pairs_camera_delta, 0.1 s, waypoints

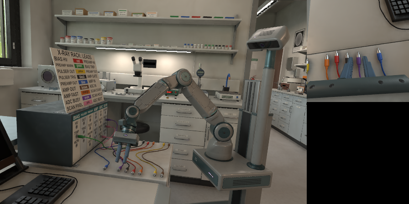R -142 255 925, -17 88 -45, -98 -9 20, 23. Base. Camera 439, 6 -99 -15

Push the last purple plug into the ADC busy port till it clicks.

position x=-1 y=+3 z=+1 rotation rx=+0.0 ry=+0.1 rz=-0.1 | base forward=+0 left=+0 turn_left=+0.0
